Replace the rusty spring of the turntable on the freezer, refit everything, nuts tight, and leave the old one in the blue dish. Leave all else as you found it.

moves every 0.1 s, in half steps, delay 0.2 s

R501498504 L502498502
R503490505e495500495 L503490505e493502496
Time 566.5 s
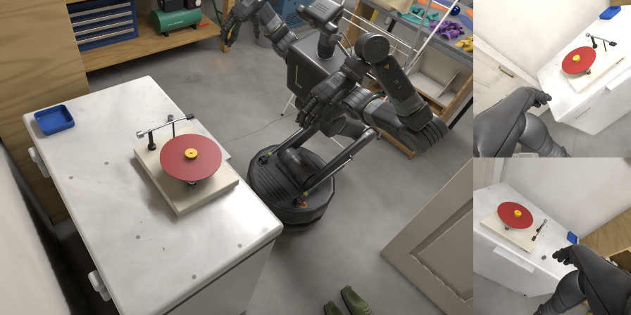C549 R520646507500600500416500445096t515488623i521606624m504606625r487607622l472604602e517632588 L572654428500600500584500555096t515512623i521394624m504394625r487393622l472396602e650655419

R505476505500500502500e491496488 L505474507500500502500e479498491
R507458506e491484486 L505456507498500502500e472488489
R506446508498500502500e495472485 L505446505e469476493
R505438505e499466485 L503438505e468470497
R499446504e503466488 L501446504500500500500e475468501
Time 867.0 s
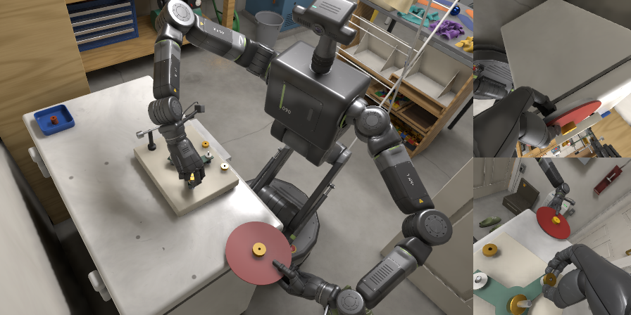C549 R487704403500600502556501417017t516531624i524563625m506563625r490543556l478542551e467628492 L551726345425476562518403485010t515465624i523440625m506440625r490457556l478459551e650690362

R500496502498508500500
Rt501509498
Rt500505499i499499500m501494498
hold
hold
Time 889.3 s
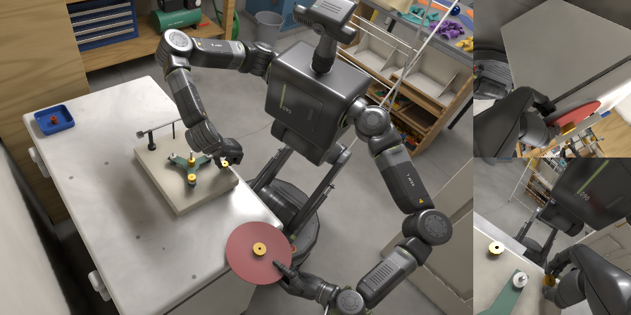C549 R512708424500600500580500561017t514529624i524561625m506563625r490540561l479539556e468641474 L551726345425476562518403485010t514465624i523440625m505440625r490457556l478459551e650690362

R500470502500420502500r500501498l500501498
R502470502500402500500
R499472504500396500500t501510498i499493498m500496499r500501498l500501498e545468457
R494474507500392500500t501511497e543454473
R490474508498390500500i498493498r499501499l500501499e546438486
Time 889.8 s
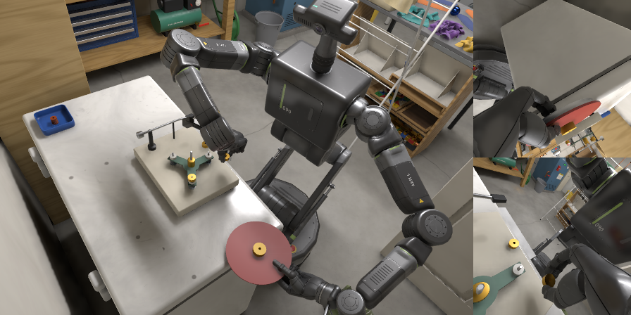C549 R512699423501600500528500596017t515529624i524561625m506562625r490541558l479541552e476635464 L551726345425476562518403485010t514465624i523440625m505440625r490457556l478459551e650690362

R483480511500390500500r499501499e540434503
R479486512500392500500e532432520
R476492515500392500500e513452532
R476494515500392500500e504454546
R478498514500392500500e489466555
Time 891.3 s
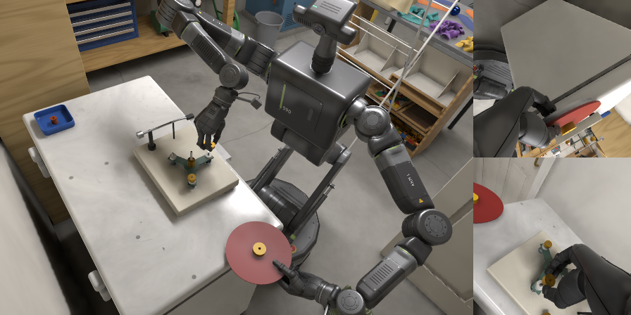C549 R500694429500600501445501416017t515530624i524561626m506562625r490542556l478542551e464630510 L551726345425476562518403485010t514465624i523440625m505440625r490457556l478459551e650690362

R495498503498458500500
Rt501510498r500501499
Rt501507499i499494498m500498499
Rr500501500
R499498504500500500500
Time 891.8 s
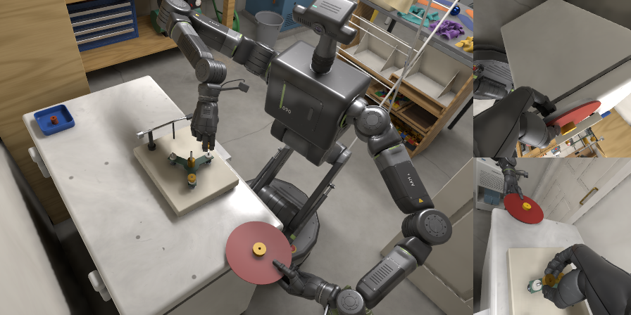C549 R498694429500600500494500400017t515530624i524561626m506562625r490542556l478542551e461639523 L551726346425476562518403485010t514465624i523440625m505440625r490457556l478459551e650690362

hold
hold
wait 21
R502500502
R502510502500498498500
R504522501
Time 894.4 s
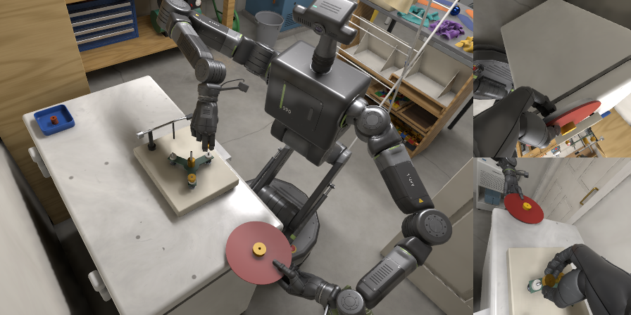C549 R498694429500600500494500400017t515529625i524560625m506562625r490543556l478542551e461639523 L551726346425476562518403485010t514465624i523440625m505440625r490457556l478459551e650690362

R502524500500500498500
R502520502
R501516504
R501510504
R500504502
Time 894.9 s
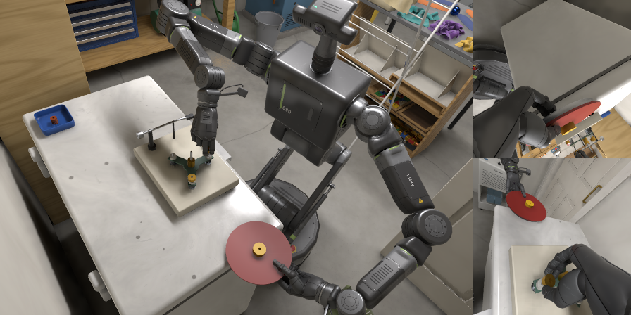C549 R499700429501600501495501400017t515529625i524560625m506562625r490543556l478542551e460642522 L551726345425476562518403485010t514465624i523440625m505440625r490457556l478459551e650690362

hold
hold
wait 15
R501506504500500502500
R501512506500502502500
R501510506500508502500
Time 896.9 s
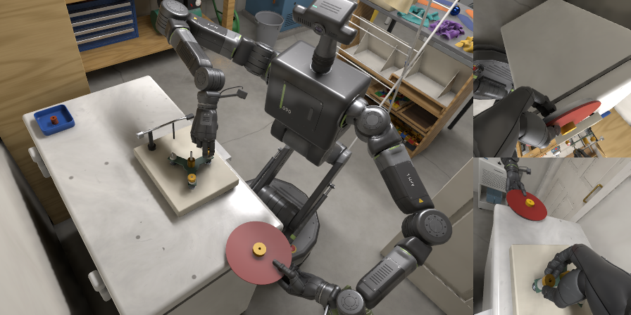C549 R498701429501600500494501400017t515529625i524560625m506562625r490543556l478542551e460642522 L551726345425476562518403485010t514465624i523440625m505440625r490457556l478459551e650690362

R499502504500518500500
R501498504500542500500t502508498i499493498e502482472
R501498504500566500500
R501500504500588502500t503509498m500496499e509458416
R501500504500602502500t503510498i498492498
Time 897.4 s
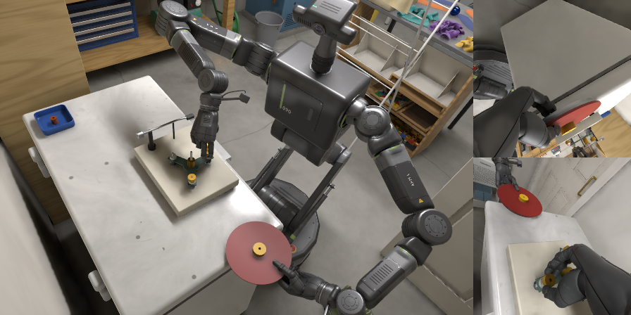C549 R498703429501600500480501402017t514530624i524561626m506563625r490543556l478542551e460642519 L551726345425476562518403485010t514465624i523440625m505440625r490457556l478459551e650690362

R500498502502608500500t503510497i498491497e528450375
R500498502502612500500
R501498504502612502500
R501498504502610502500e546476396
R501498504502610500500e554464416
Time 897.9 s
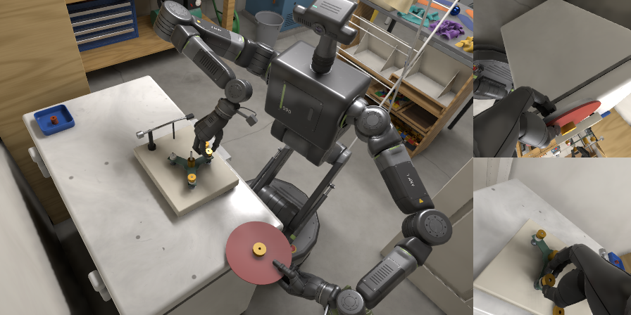C549 R498703429501600500411501454016t515530624i524560626m506563625r490543556l478542551e465631493 L551726345425476562518403485010t514465624i523440625m505440625r490457556l478459551e650690362

R501498504500612500500e561454432
R501498504500610500500e549470446
R501498504500610500500 Lm500525486
R501498504500610500500
R501498504500608500500e502514482
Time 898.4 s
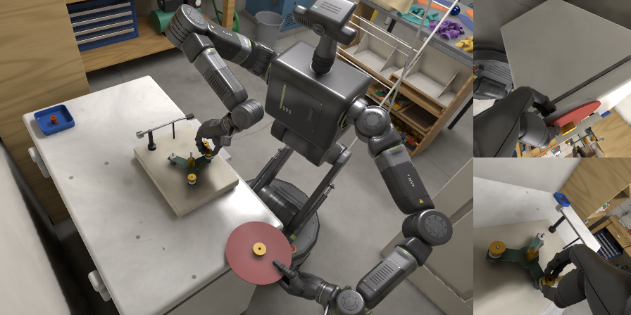C549 R498703429500600500418500557016t515530624i525561626m506563625r490543556l478542551e479623471 L551726345425476562518403485010t514465624i523440625m505440625r490457556l478459551e650690362

R503498505500608500500
R503498505500608500500
R502498502500608498500
R502498502498608498500
R501496504498610500500
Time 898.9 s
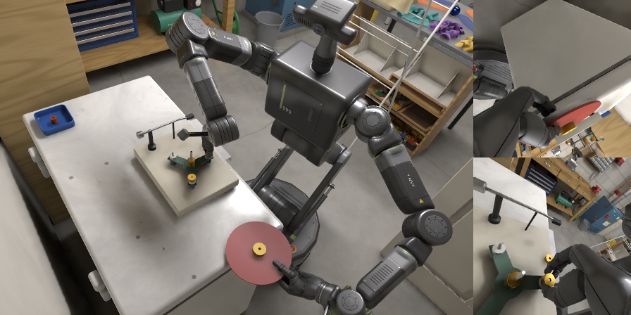C549 R498703429500600500493500600016t516530624i525561626m506562625r490543556l478542551e477626470 L551726345425476562518403485010t514465624i523440625m505440625r490457556l478459551e650690362

R501496504500608500500
R502498502500608500500e462516567
R502498502500608500500
R501496504500608500500e467512589
R501496504500610500500e469518598
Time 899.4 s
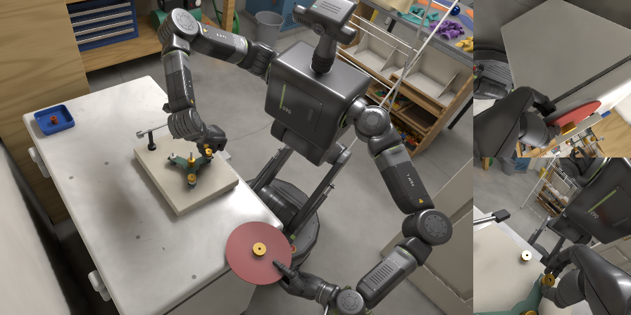C549 R498703429500600500584500554016t516530624i525560625m506562625r490543556l478542551e467630486 L551726345425476562518403485010t514465624i523440625m505440625r490457556l478459551e650690362

R502498502500610500500e474518603
R502498502500610500500e483516601
R499496504500610500500e495508595
R502496502498606500500
R502496502498590500500
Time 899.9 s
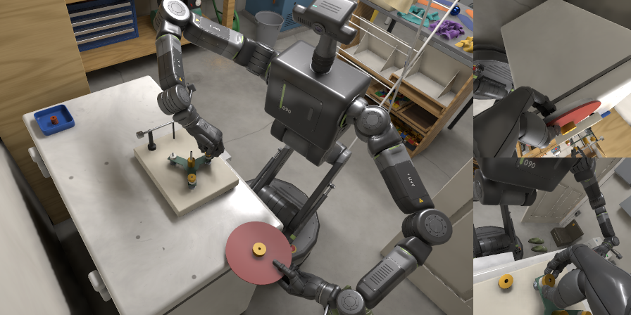C549 R498703430500600501591500459016t515530624i525560625m506562625r490543556l478542551e462633511 L551726345425476562518403485010t514465624i523440625m505440625r490457556l478459551e650690362

R502496502500576500500
R500498502500568500500e541428507
R502496502500548500500e535444500
R501496504500522500500
hold
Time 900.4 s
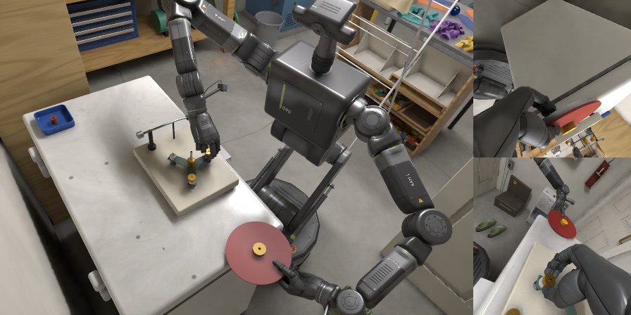C549 R498703429501600500545500411016t514530624i524560625m506562625r490543556l478542551e469622519 L551726345425476562518403485010t514465624i523440625m505440625r490457556l478459551e650690362

hold
hold
hold
hold
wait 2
Rt505510498
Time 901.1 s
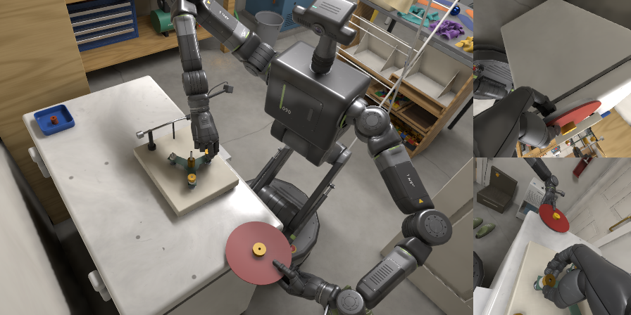C549 R498703429501600500536500407016t514530624i524560625m506562625r490543556l478542551e471618518 L551726345425476562518403485010t514465624i523440625m505440625r490457556l478459551e650690362

hold
hold
hold
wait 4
R502498502500492502500t503509498i498493498
R502500502500482502500t501504499i499497499m500499499
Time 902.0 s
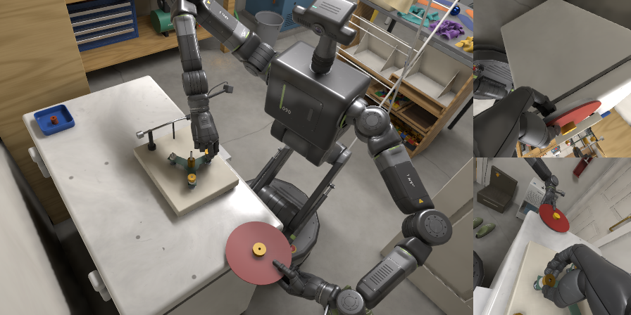C549 R498703429501600500536500407016t515530624i524560625m506562625r490543556l478542551e471618518 L551726345425476562518403485010t514465624i523440625m505440625r490457556l478459551e650690362

R501500504500458500500t500499500i500501500m500501500
R499500504500434500500m500502500
R499500504500412500500t500499500i500502500m500502500
R500498502500398500500t500498500i500503500m500502500
R500498502498390498500t500496500i500504500m500503500
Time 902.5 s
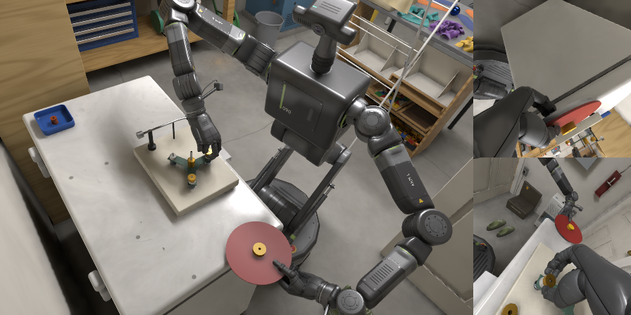C549 R498703430499600501573501432020t515528625i524562626m506564625r490543556l478542551e463633516 L551726346425476562518403485010t514465624i523440625m505440625r490457556l478459551e650690362

R500498502498388498500t500496500
R502498502500388500500t500499500i500504500m500502500r500499502l500499502
R502498502500390500500t500501500r500498504l501498503e513506396
R501498504500388500500r500498507l501498506
R501498504500388500500r500500504
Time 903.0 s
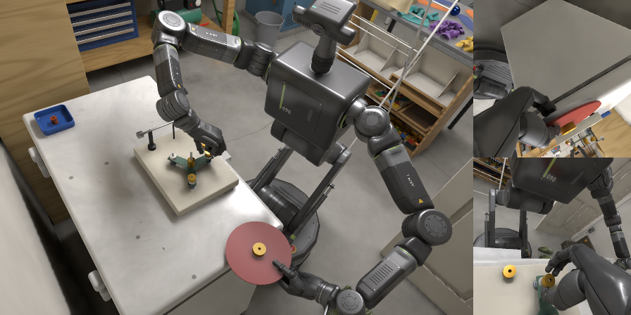C549 R498703429500600500599500514028t515524625i524567625m506567625r490542557l478541552e460641499 L551726345425476562518403485010t514465624i523440625m505440625r490457556l478459551e650690362

R499500504500390502500i499500500r500500504l500500503
R499498504500390502500l500500502e531494427
R499498504500388502500r500500502e540464439
R501498504500390500500r500500502e550438450
R499498504500390500500l501500501e554428463
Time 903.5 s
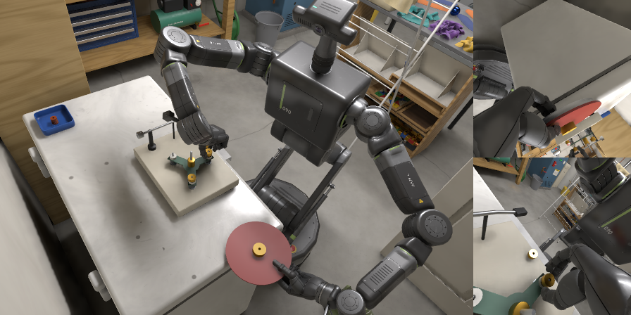C549 R499703429501600500542500591027t515525625i523568625m506568625r490541564l478539558e466641477 L551726345425476562518403485010t514465624i523440625m505440625r490457556l478459551e650690362

R499498504500390500500r500499501e551432475 Lm499525485
R499498504500390500500e535450490
R499498504500390500500
R500498502498390500500
R500498502498390500500e491486529
